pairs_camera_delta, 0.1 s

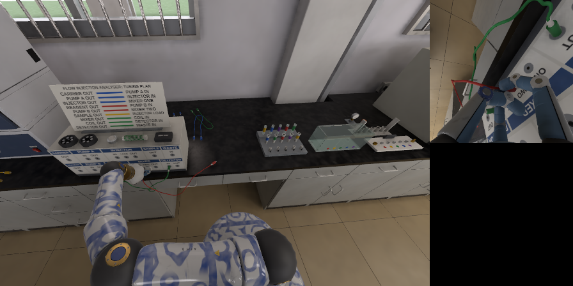R -365 164 782, -1 25 97, -4 -97 25, 14, tips 0 28 103, 8 0 128, -8 0 128. Base. Head -5 47. Camera 748, 0 -68 -73

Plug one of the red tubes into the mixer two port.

position x=+0 y=+8 z=+13 rotation rx=-0.1 ry=-0.2 rz=+0.0 grip=-1 thumb thumb_x=+0 thumb_y=+0 thumb_z=-1 index index_x=-16 index_y=+0 index_z=-12 middle middle_x=+16 middle_y=-1 middle_z=-11 | base forward=+0 left=+0 turn_left=+0.0
